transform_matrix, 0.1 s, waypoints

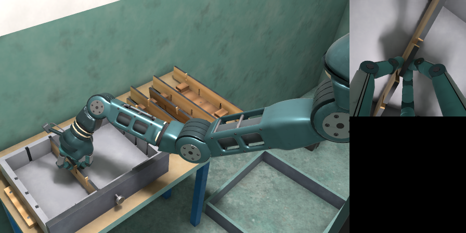R 708 -36 49, 22 -12 -97, -56 -83 -2, 2, tips 0 -15 152, 5 3 151, -5 3 150. Base. Camera 273 624 895, 16 -74 -65, -97 -25 5
matrix: 0.800 -0.557 0.224 0.708 -0.543 -0.830 -0.125 -0.036 0.256 -0.022 -0.967 0.049; gripper: 0.002; thumb: 0.000 -0.015 0.152; index: 0.005 0.003 0.151; middle: -0.005 0.003 0.150
base: 0.000 0.000 0.000

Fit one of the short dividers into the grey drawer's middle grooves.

matrix: 0.803 -0.554 0.219 0.708 -0.539 -0.832 -0.131 -0.035 0.254 -0.013 -0.967 0.047; gripper: 0.001; thumb: 0.000 -0.008 0.149; index: -0.004 -0.002 0.145; middle: 0.003 -0.001 0.145
